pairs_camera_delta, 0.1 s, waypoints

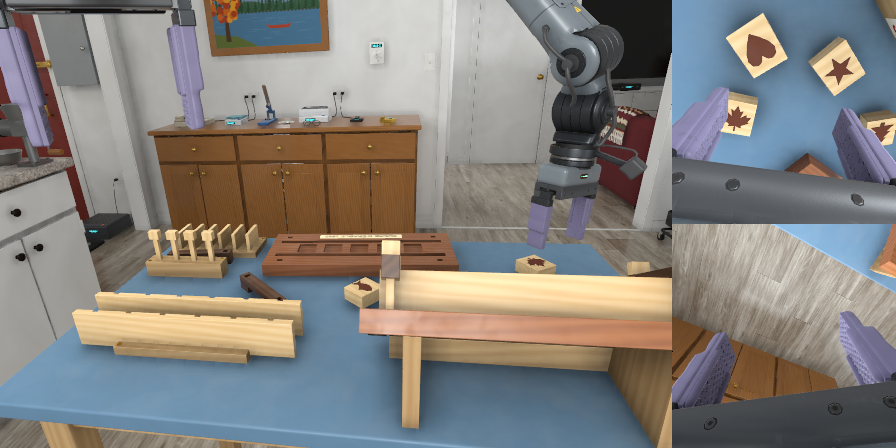R -162 -79 317, 5 93 37, 89 -21 41, 94. L 376 19 718, -2 95 32, -88 13 -46, 94. Base. Camera 1263, -5 -93 -37

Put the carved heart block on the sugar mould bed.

R: position x=+0 y=+1 z=+0 | L: position x=+11 y=+10 z=+0 rotation rx=+1.0 ry=+17.7 rz=+5.3 | base forward=+0 left=+0 turn_left=+0.0
